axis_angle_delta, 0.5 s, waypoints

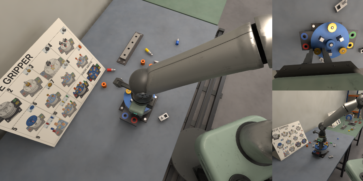R 316 383 101, 0 0 -100, 74 -67 0, 31. Base. Camera 155 464 686, 37 -14 -92, -34 -94 1

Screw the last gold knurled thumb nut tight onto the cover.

position: 0.0 0.0 0.0; rotation: 0.67 -0.33 0.66 0.1; gripper: 0.4
base: 0.0 0.0 0.0
